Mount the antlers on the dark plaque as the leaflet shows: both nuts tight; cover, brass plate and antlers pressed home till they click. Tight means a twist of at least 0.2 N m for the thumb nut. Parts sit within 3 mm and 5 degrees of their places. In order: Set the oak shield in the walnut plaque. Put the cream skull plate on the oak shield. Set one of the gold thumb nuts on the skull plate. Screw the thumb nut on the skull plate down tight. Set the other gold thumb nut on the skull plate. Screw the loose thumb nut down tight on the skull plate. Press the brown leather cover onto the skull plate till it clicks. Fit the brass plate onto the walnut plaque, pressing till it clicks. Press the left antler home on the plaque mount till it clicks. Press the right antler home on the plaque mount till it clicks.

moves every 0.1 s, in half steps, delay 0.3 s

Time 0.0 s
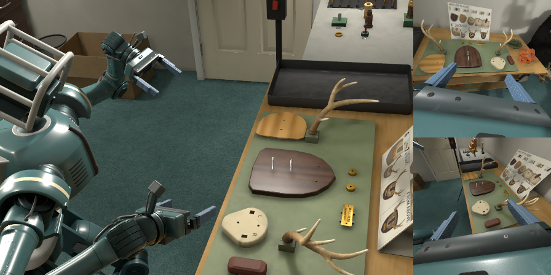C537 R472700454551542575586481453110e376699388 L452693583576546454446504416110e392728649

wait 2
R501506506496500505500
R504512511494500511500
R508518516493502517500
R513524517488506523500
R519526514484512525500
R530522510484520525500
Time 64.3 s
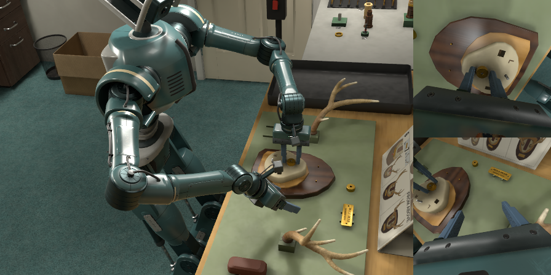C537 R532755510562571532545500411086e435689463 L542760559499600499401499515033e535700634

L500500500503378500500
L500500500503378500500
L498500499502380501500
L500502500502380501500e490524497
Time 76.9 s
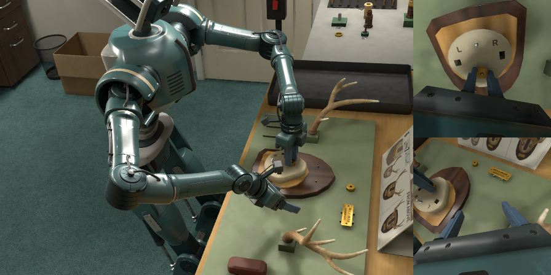C537 R532755509562571532545500411086e435688463 L542760559499600499563501577023e536694633

hold
R519502511500498500460 L500500500500502500510
R535504521500496500460 L500500500500494500500
R528504516500496500462 L500500500500454500500
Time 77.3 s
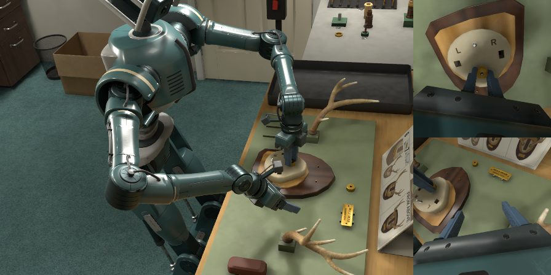C537 R532755509562571532545500411086e435688463 L542761559499600500567501574023e536693633

L500500500502412501500
L500500500503392500500
L500500500503390500500
L500500500502390501500
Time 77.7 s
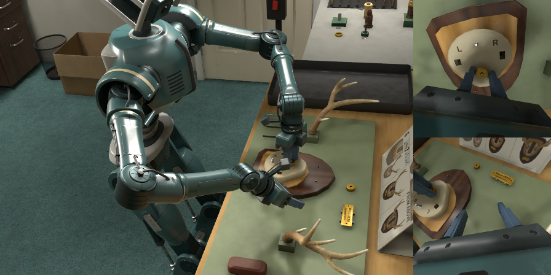C537 R537756512561572533547500412064e440690464 L542761559499600499556501583033e536694633

L500500500502388501500
L500500500503388500500
R506502505500498500500 L500500500503388500500
R537506520500494500500 L500500500503388500500
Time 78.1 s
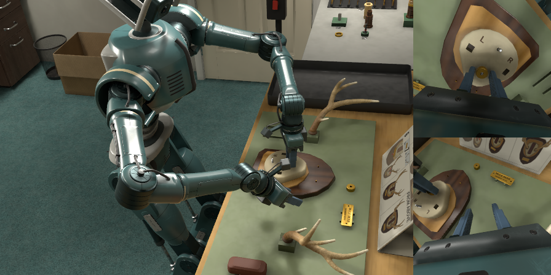C537 R537756512562571533547500412044e440690464 L542760559499600500480500598033e536695633

R572510541500490500500 L502500501503388500500
R594512552500486500500 L502502501502388501500
R600514557500486500500 L500498500502396501500
R600514557500486500500 L502478501500432500500
